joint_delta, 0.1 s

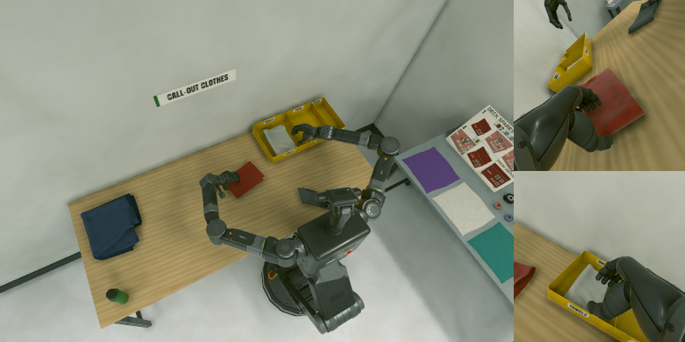R joints 118 52 -115 100 77 -37 59, 590 -188 213, 13 32 -94, 98 9 17, 44, tips 15 17 124, 21 76 125, 4 76 126, -13 76 121, -27 78 109. L joints 80 46 -87 63 130 -64 -80, 562 238 41, 2 -15 -99, -14 98 -15, 64, tips 15 -8 124, 21 -86 125, 4 -86 125, -12 -87 121, -27 -88 109. Torso joints 256. Base. Camera -183 539 1736, 40 -25 -88, -46 -88 4

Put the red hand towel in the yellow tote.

Rt500500500i500499500m500500500r500500500l500500500 L492497502494499503493501t500500500i500500500m500501500r500501500l500500500 B500500500
